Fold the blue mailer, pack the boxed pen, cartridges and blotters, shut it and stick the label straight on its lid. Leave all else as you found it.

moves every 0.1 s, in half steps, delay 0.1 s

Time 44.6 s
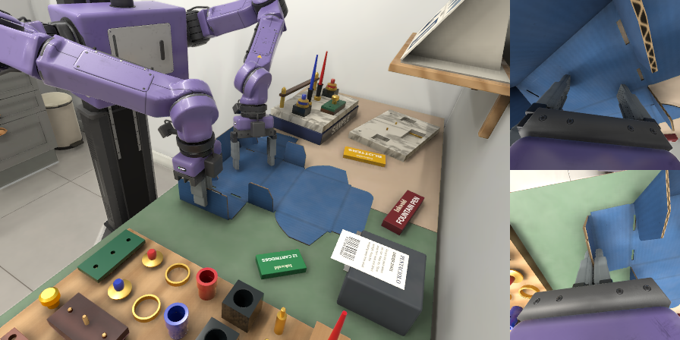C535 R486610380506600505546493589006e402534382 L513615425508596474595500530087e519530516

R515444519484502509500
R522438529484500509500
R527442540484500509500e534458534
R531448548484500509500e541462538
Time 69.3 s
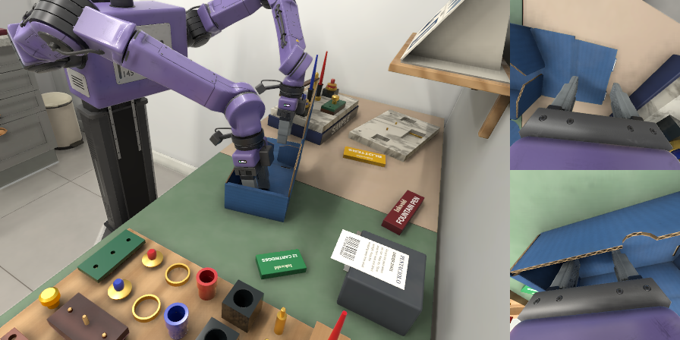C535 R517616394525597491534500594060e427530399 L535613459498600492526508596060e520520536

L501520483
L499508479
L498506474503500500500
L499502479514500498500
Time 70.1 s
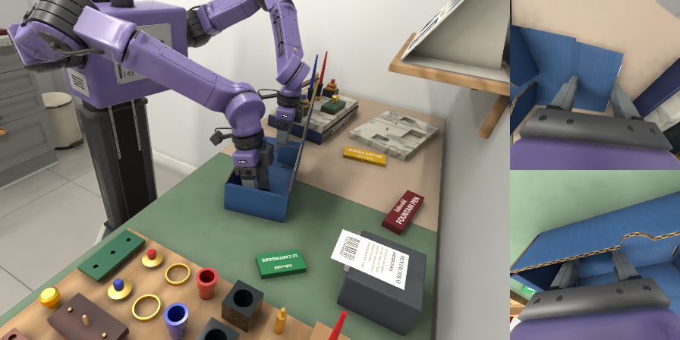C535 R517615394525597491534500594060e426530399 L534615457501600504526496597062e518520526

L495448466480500505483e502490531
L492450453476500506500e505494531
L488458440477500508500
L484474427
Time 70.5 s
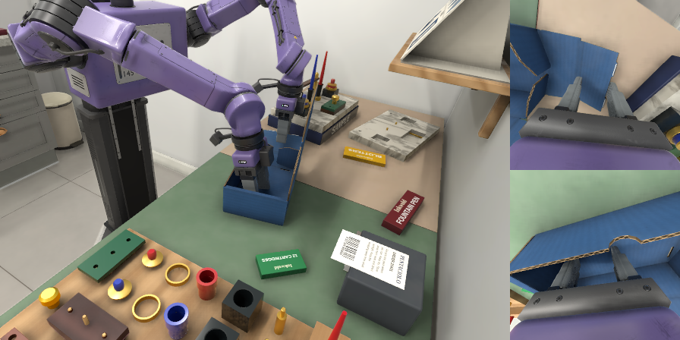C535 R517615394525596491534500594059e427530399 L534606454500600498525501597047e517518528

L484488427490500504500
L493498463
L507504510496500501507
L519510561e515498568
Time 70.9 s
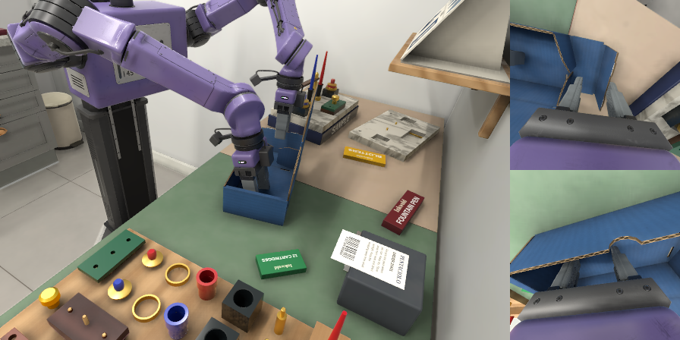C535 R517616394525596491534500594059e427530399 L531600444499600493525507596045e516517524

L527518587497500503515
R501526499 L526538580
L520564559
R503526500 L512580527
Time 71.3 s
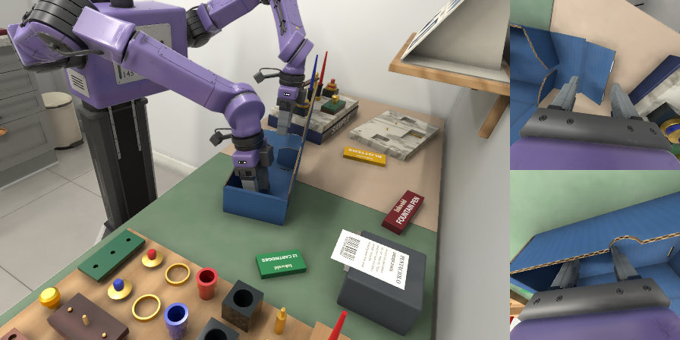C535 R517616394525596491534500594059e426530399 L534603456498600492525509596060e518517536

L507578507
R501526499 L499554482e509522475
L494524464e504514466
L490494449e497504462
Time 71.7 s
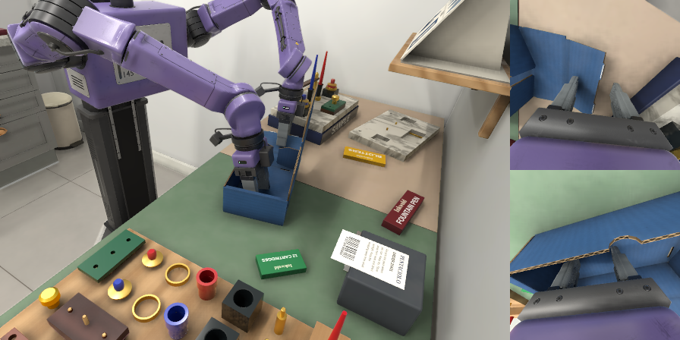C535 R517616394525596491534500594059e427530399 L535614459498600492525508596060e521521536

L490476443500500500489
L492472450502500496500
L495478463502500493500
L495492472500500494473
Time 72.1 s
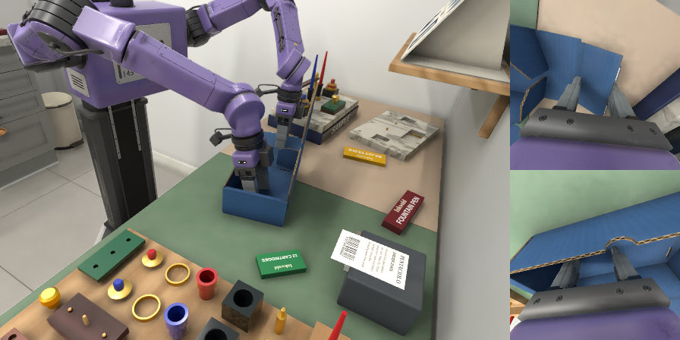C535 R516615394525596491534500594059e427530399 L533611453499600493526507596051e519521530

hold
L500514489
hold
hold
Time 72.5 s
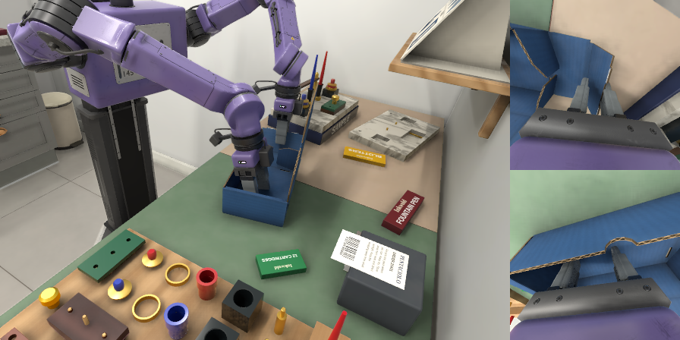C535 R516616394525596491534500594059e427530399 L533608450502600493526506596025e518519528

hold
hold
hold
L502516493499500501475
hold
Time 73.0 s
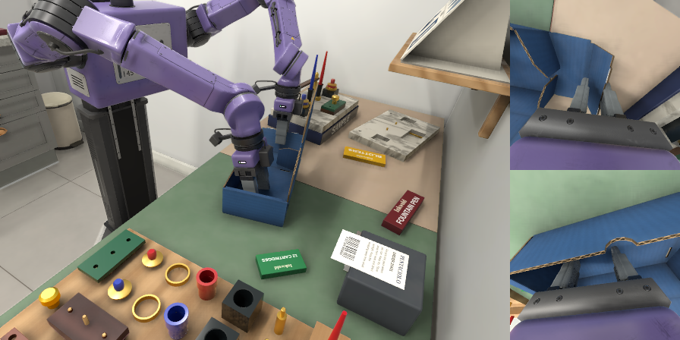C535 R516616394525596491534500594059e427530399 L533608450502600493526506596025e518519527

hold
hold
L507526504504500499500
L503516492509500497500
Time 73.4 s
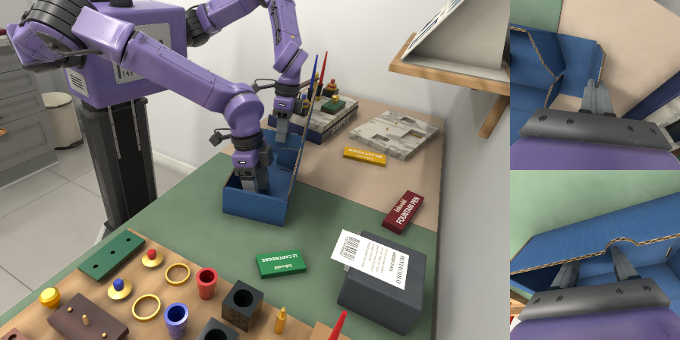C535 R516616394525596491534500594059e427530399 L532607448501599490526509596004e518519528

R503526500 L501504480513500496500
L498488466517500495500
R503526500 L496472457517500495500
L494458450514500495500
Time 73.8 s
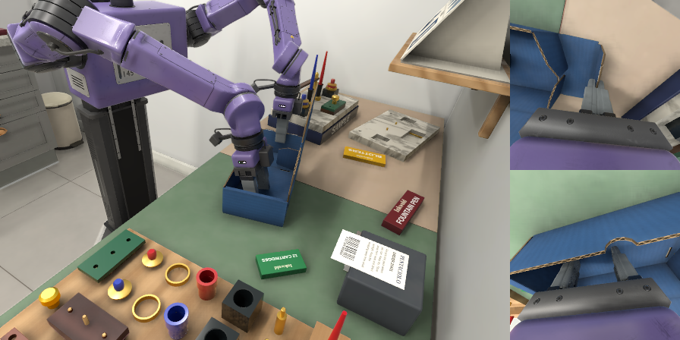C535 R516616394525596491534500594059e426530399 L531606446502600496526504597003e516518523

L490450443511500495500
L487454433510500493500e468500440
L485460426509500495500
R503526497 L484470425509500495500
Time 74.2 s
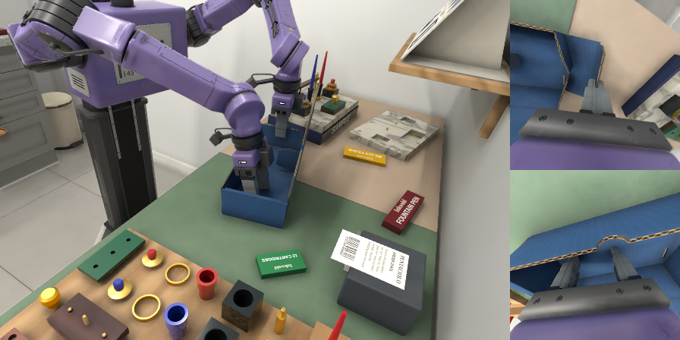C535 R516615394525597491534500594060e426530399 L530598440504600508526491596003e510517512

L483476423509498495500
L483492420507500496500
R503526497 L484506422504500496500
L488516440
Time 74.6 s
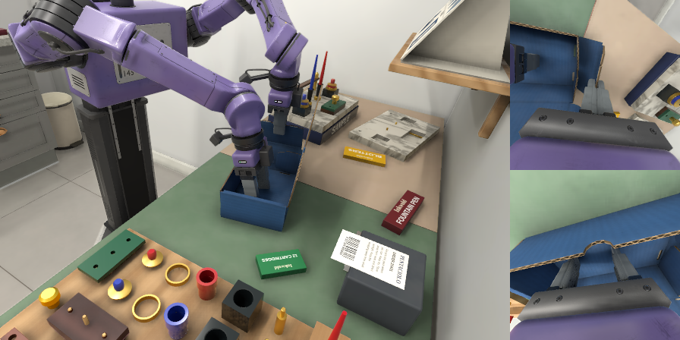C535 R517616394525596491534500594060e427530399 L528591431507598518525480595004e503521499

hold
hold
L500522486489498502523
L506502500477500505500
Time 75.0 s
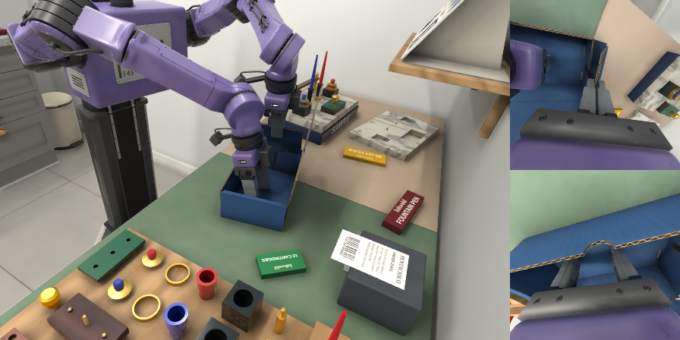C535 R517616394525596491534500594060e427530399 L526590425509597522525477594007e499525492

L512476519462500509500
L521434540450500511500e561418643
L517426547450502514500
R503526497 L512448533464502512500
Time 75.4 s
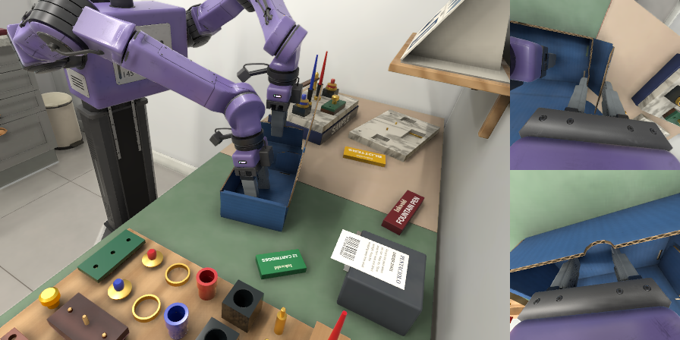C535 R517616394525596491534500594060e427530399 L527587428506600506526493596030e505517504

hold
L504496502
hold
hold
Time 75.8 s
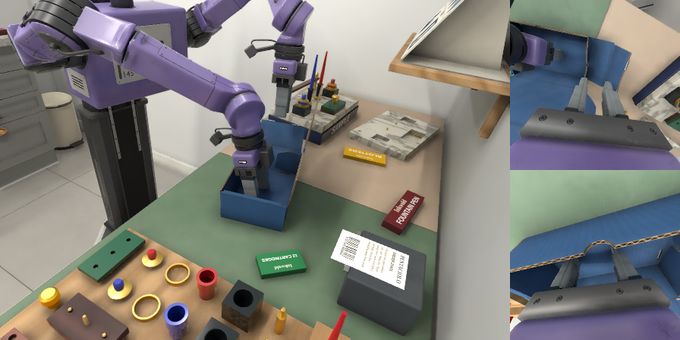C535 R517616394525596491534500594060e427530399 L528580432501599490527509596030e510512518

hold
R500526497 L504506496
hold
L504508496
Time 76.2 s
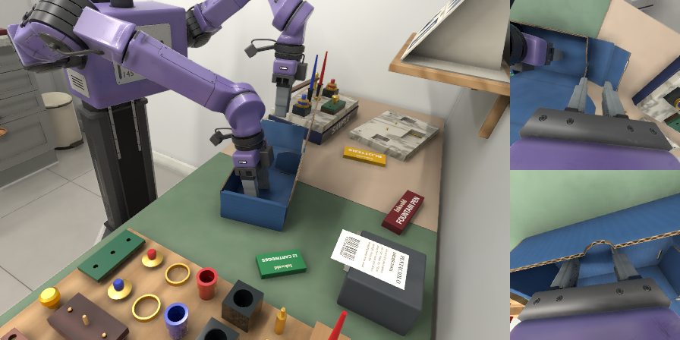C535 R517616394525597491534500594060e427530399 L528580433501599490526509596030e510512518

hold
hold
hold
R503508497 L518514522490500498500
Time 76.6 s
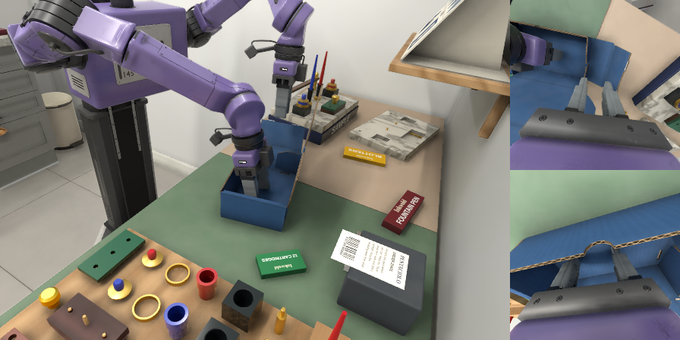C535 R517616394525596491534500594060e427530399 L528580433501600490526509596030e510512518

R502490493501498501500e493500493 L528524550480502497490
R497486473501492501500e482506481 L541536582470502495500
R493484455500484500500 L542544598465504495487
R489498459 L530560584470504495500e536532628
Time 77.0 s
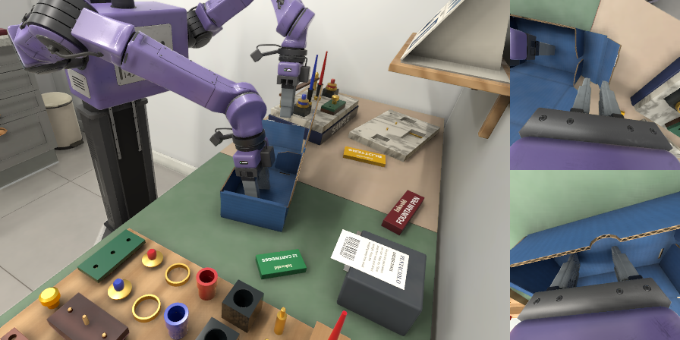C535 R517615392524597492532500595060e426530398 L533584441503598479527519594006e513511529

R491516473500490500500 L515576554477502496495e530538584
R498530489 L504582516487502498500e523534528
R500532494500498500500 L499576487e517526489
R500526497 L493546463496502501500
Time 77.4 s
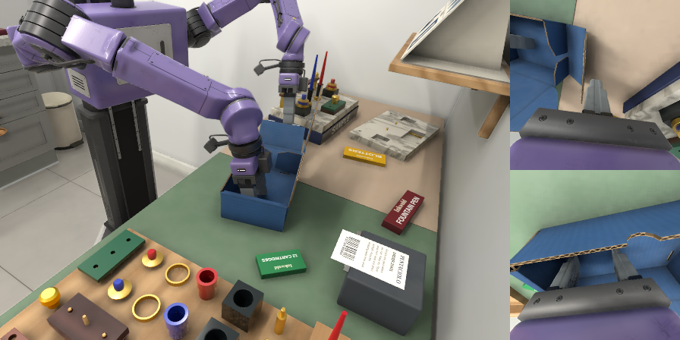C535 R515616388525597493526500596060e424532395 L536596450505594466529531590000e518517546

L489518447494500503500
L488492437486502505500
L486482436477502508520
L485486434470504509500
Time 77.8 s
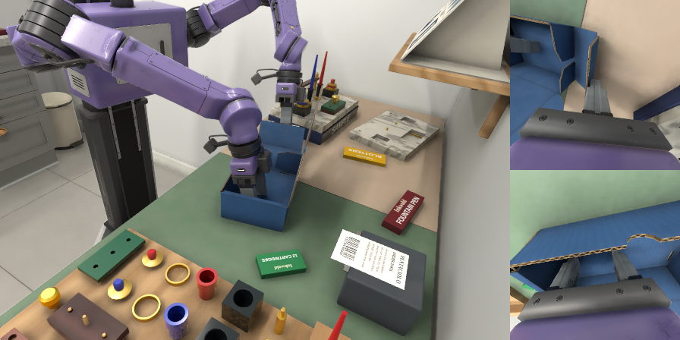C535 R515616388525596493526500596060e424533395 L533598442503592462529536589000e520519541

L485496434467504509531
L485512434471504508500
L486520433476504506515e516536479
L486526433
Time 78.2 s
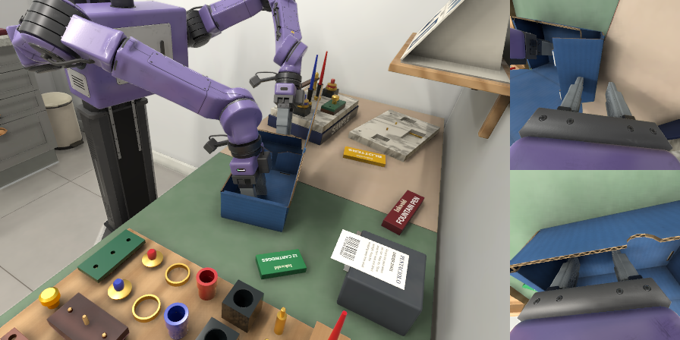C535 R515616388525597493526500596060e424533395 L531597432498584446529552580056e522522540

L488530435499500499500
L493540443527496488500
L500548453556490475495
L509554472578484463500e415470328
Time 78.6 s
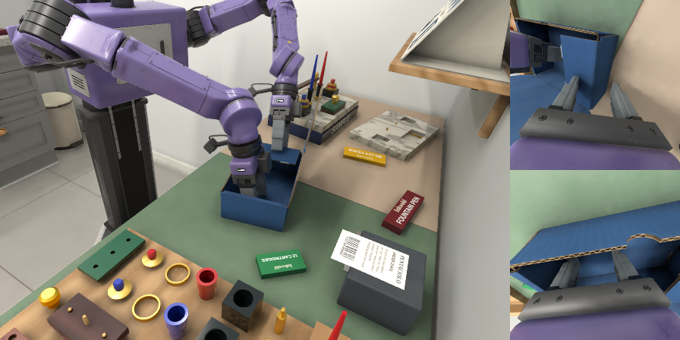C535 R515616388525596493526500596060e424533395 L528602422500586449530549582058e522525530

L516550488582480450474e396484329
L524536502563482433500e385478358
R500526497 L531518512539488416493e375464390
L535502514518498409500e374458418
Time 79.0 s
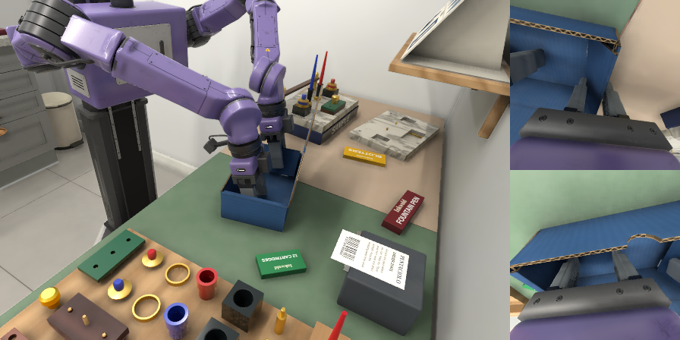C535 R515616388525596493526500596060e424533395 L530609420530595488528503596026e507521503

L536498512507502414500e394474437
L532498508500504439500e433490461
hold
hold
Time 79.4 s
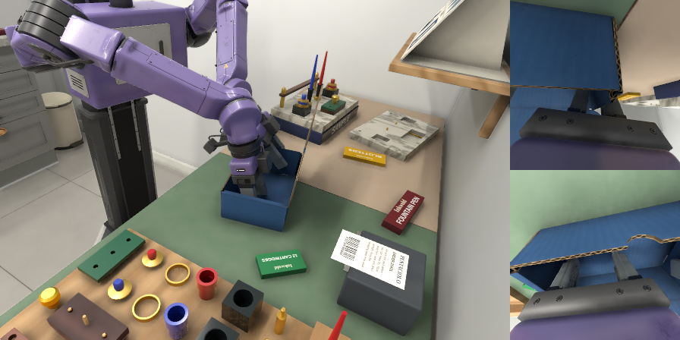C535 R515616388526596493527500596060e424533395 L533608421567574490527488596025e489515491

hold
L514504506
hold
hold
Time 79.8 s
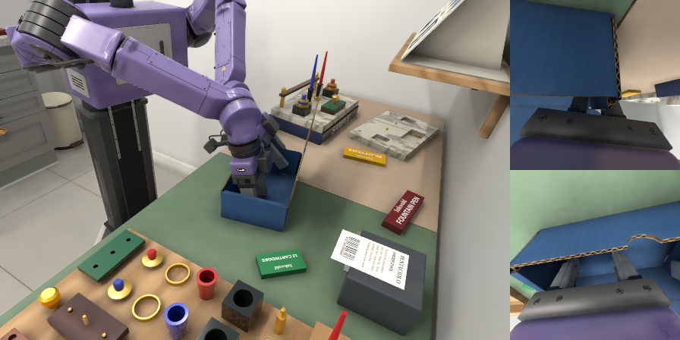C535 R515616388526596493527500596060e424533395 L534608421569572490527488595025e488515491

hold
hold
hold
hold
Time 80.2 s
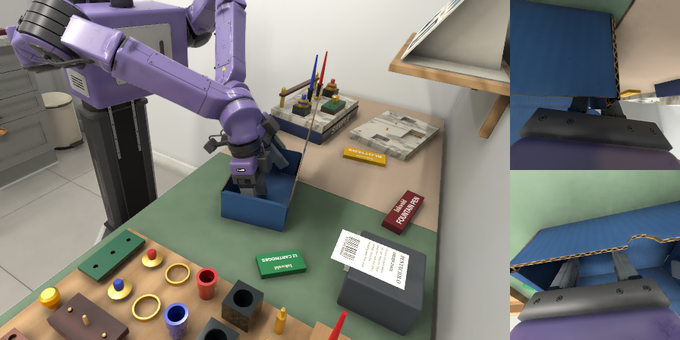C535 R515616388526596493527500596060e424533395 L534608422569572490527488595025e488515491

hold
hold
hold
hold
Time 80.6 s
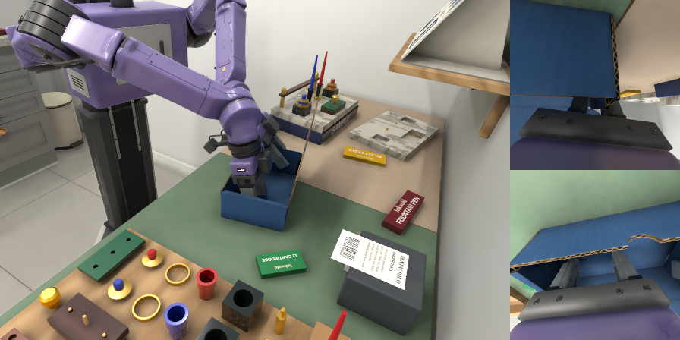C535 R515616388525596493527500596060e424533395 L534608422569572490527488596025e488515491

hold
hold
L511504503
L511512503e507508499
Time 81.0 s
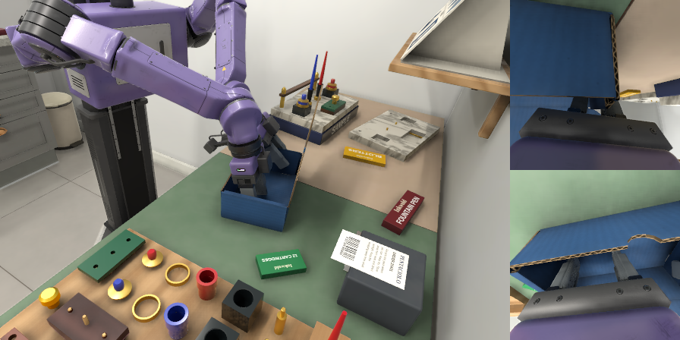C535 R515616388525596493527500596060e424533395 L534608422569572490527488596025e488515491

L511522506503498497497e514514498
L511532506e519520496
L510536507503498500497e521522496
L508534506
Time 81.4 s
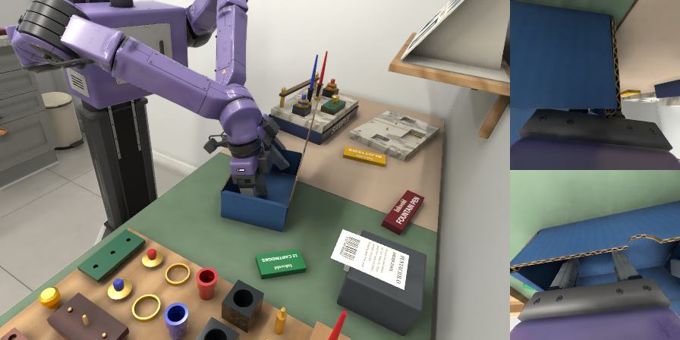C535 R515616388526596493527500596060e424533395 L534610422570571490526487596020e489517490

L510530505503500500497
L510526505
L510524505501502499497
L511518503
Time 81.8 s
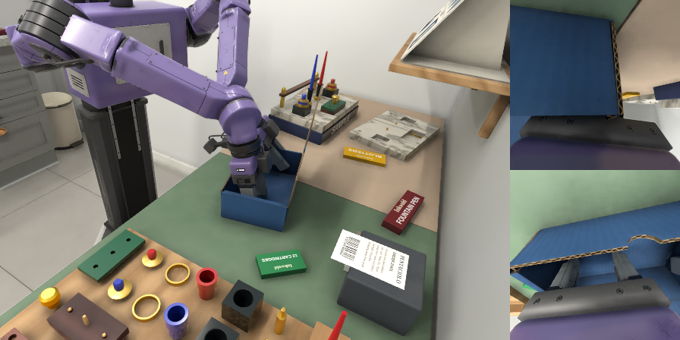C535 R515616388526596493527500596060e424533395 L534611422569572491526487596018e491518491

L511512503
L511504503
L511498503
hold
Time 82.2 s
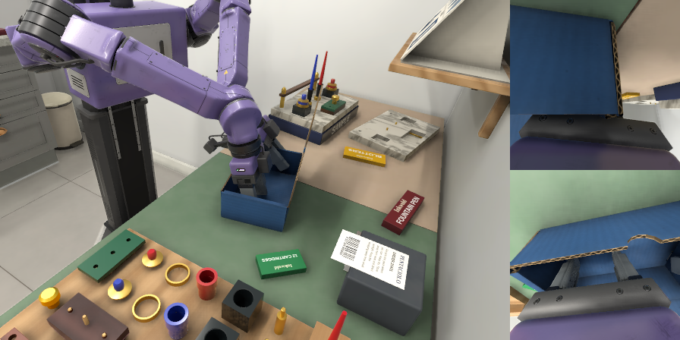C535 R515616388526596493527500596060e424533395 L534611422568572491526487596018e491518491

L511500503502500496503
L511510503
L508526503
L507536502e509520492
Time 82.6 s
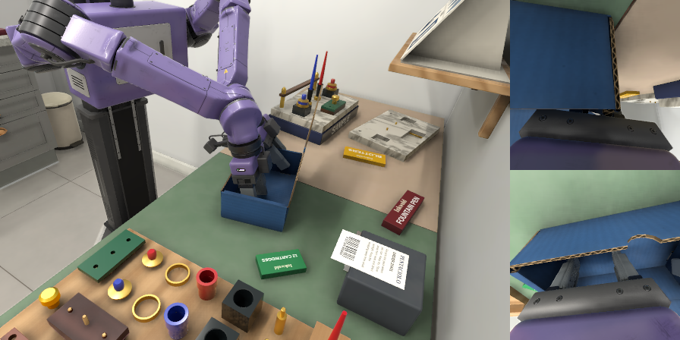C535 R515616388526596493527500596060e424533395 L535610422569572491526487596022e491517491

L507544502e516526493
L507542502
L508540503
hold
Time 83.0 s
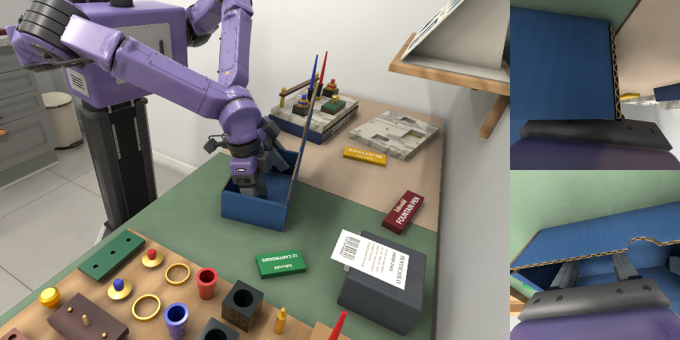C535 R515616388526596493527500596060e424533395 L534611422568573491526488596021e493519491

hold
hold
R501500499 L510516499500502492500
R501470501 L509496495497500494515
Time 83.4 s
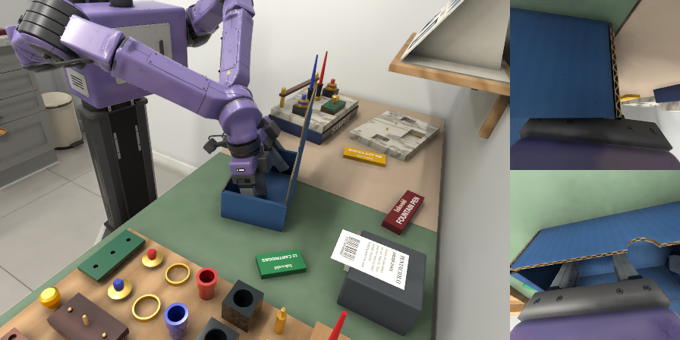C535 R515616388526596493527500596060e424533395 L534612422567574491526488596021e494519492

R504426504 L499468493494500508500
R501384507e478446509 L487438493491498528514e530466549
R468380513496508501500e456428506 L466410502493500551500e557466578
R427398516493516504500e433416502 L452402513500510564505e571476593
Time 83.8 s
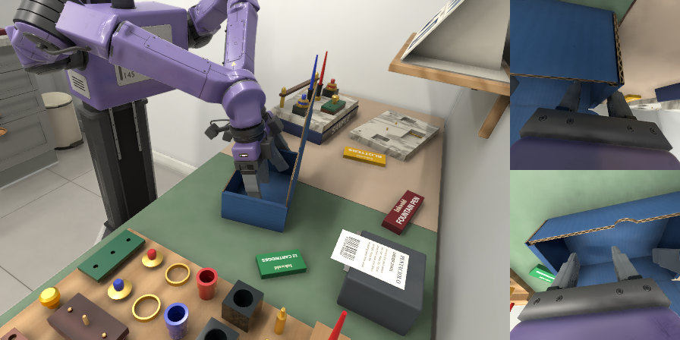C535 R516604388525597493526500596060e422528396 L533606421560580490527493596046e495516495

R388432512493522507500e415416497 L453424520502536542500e564478597
R368460503498520516500e407432492 L461452523498564513507e551476598
R366484492515504527500 L465476527492584488500e542478600
R375494483533486541500 L464486531489586483506e541486602
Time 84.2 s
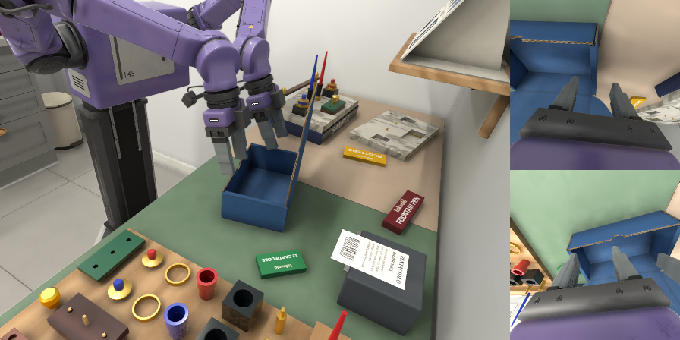C535 R498592390520597488536504593060e409515396 L526595424538590479548500588058e505512510

R390504474549468550500 L448490541496572501500e544502596
R401506467556460551500 L433492549503548527506e544518585
R396506463551462543500 L428494552517514553500e538526555
R384498458537474528500 L426494550526486572500e528528526
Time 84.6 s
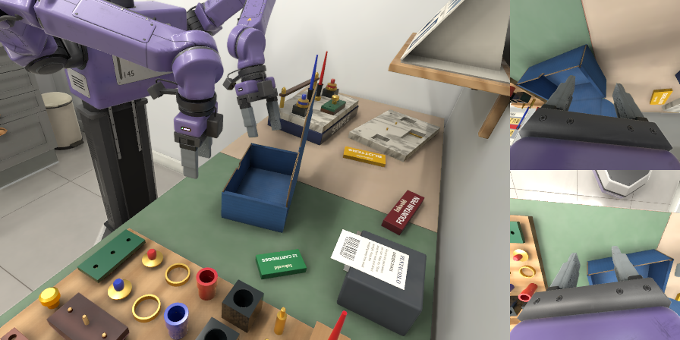C535 R480592386494599514522488597060e402518390 L517592431525590464577504563070e512511527

R365490456510498502500 L424492550533470579500e521528508
R354482456485520478500 L421490556536464579500e518524508
R350478460466536461500 L424486577533470565500e516516529
R355476469459540453500 L432478600527482546500e511504558
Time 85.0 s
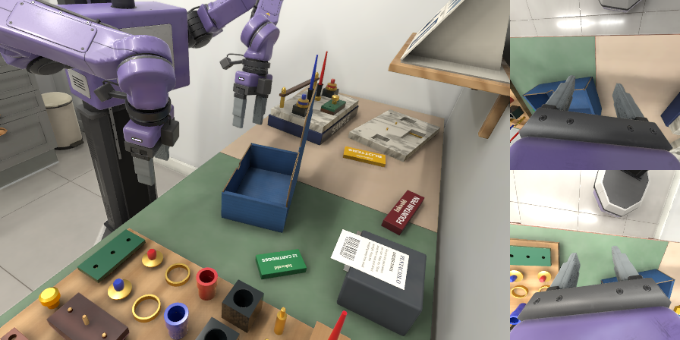C535 R459590378493598519521483596060e386521384 L505592440489598482561521576070e516515531

R379480479462536456500e278620509 L451474626515502513500e500488596
R407484486470530465500e334652511 L470472641502520482500e488480627
R445492491481520480500e408622507 L486470648491536459500e477484651
Re459568506 L494472646486542447500e470502663
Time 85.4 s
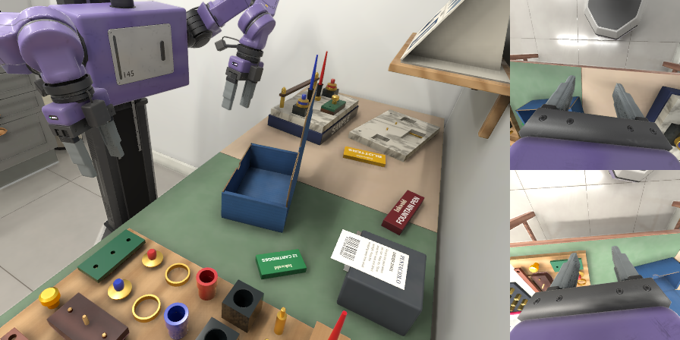C535 R439586374519598497538495593060e348536385 L498587460483598488562520576070e517514544

R492500497496504498500 L498476629486540450500e470520649
L501482603489532456500e479540621
L499488564494520473500e491536575
L501494530
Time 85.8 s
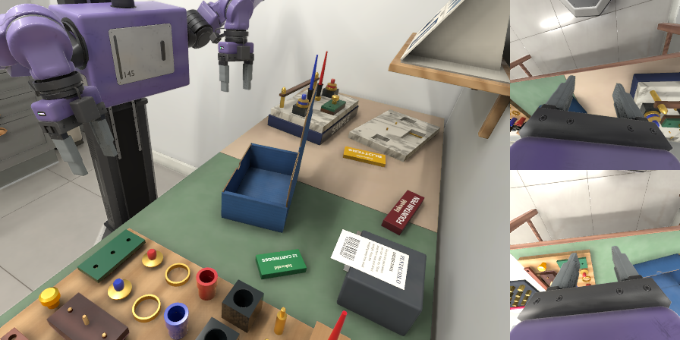C535 R437586374521597494540497591060e343544386 L497583480507598480580506559070e513517570

L500498508502502496500
L501500501
hold
hold
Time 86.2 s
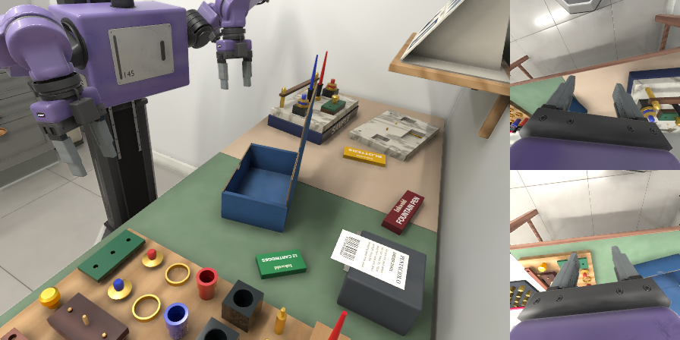C535 R437586373521598494540497591060e343544386 L497583482510597480582503557070e512520574

hold
hold
R499500501 L499498501
R497498503 L497496506
L497494506
